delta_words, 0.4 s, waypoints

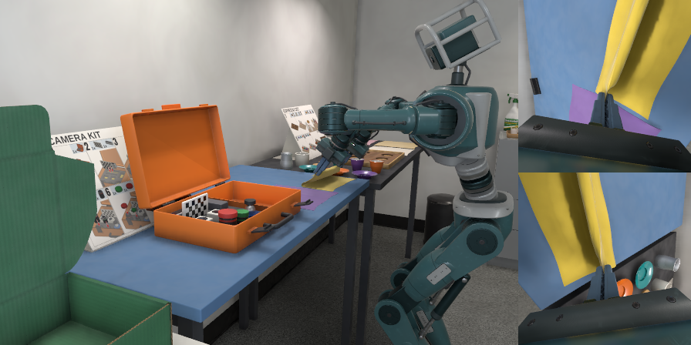R 339 355 1826, -47 83 29, -72 -56 41, 2. L 225 354 1659, -48 83 27, 72 55 -42, 3. Base. Camera 417, 0 21 98, 100 -1 0

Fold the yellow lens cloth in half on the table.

R right 17 down 28 near 11 tipaway 3 tipleft 5 open 1 L right 15 down 28 near 9 tipaway 2 tipleft 5 open 1 B500500500
